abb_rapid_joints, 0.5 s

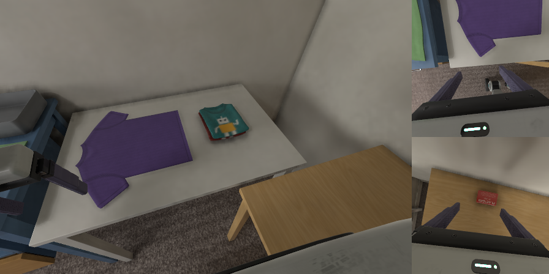R joints 112 119 -107 77 70 -79 42, 151 -793 881, 4 -24 -97, -99 -14 0, 122. L joints 108 70 -100 134 90 -87 70, 364 270 979, 17 2 -99, 10 -99 0, 112. Torso joints 368. Base. Head -14 49. Camera 146 -19 1335, 64 -16 -75, -25 -97 0
T_ROB_R: MoveAbsJ [111.7,119.4,-107.1,77.1,70.0,-79.0,42.5], vmax, fine, tool0;
T_ROB_R: g_MoveTo 122.4;
T_ROB_L: MoveAbsJ [107.6,70.0,-99.8,134.3,89.6,-87.2,70.0], vmax, fine, tool0;
T_ROB_L: g_MoveTo 112.5;
Set_torso [368.2];
Set_base [0.0,0.0,0.0];
Set_head [-14.3,48.6];

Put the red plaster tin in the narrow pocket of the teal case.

T_ROB_R: MoveAbsJ [112.6,120.4,-109.4,73.4,69.8,-76.7,42.6], vmax, fine, tool0;
T_ROB_L: MoveAbsJ [107.5,70.0,-99.9,134.3,89.5,-87.2,70.1], vmax, fine, tool0;
Set_base [-0.2,0.0,0.0];
